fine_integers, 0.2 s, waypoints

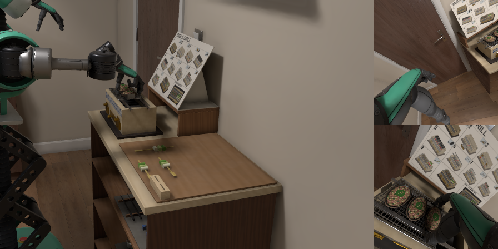R 563 9 970, 1 0 -100, 99 -17 1, 81, tips 15 -1 124, 24 94 125, 6 95 125, -10 40 64, -21 39 58. L 364 497 1188, 0 0 -100, -100 0 0, 96, tips 15 12 123, 21 -106 124, 4 -106 125, -13 -107 122, -28 -104 102. Base. Camera -258 -1741 1525, 51 79 -34, 85 -53 5
56334,871,96956,23998,20245,141,8076,1495,-110,12447,2400,9413,12539,601,9519,12525,-1012,4020,6433,-2129,3932,5786,36401,49747,118842,22202,-22219,11,9600,1510,1200,12308,2107,-10567,12423,401,-10621,12529,-1251,-10689,12155,-2812,-10439,10221,0,0,0

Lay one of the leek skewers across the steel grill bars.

56350,883,98633,23991,20249,141,8094,1502,-112,12447,2396,9434,12536,602,9496,12526,-1014,4020,6560,-2107,3930,5933,36382,49752,118846,22205,-22221,18,9600,1510,1200,12309,2107,-10567,12423,401,-10621,12529,-1251,-10689,12155,-2812,-10439,10221,-9,5,-1
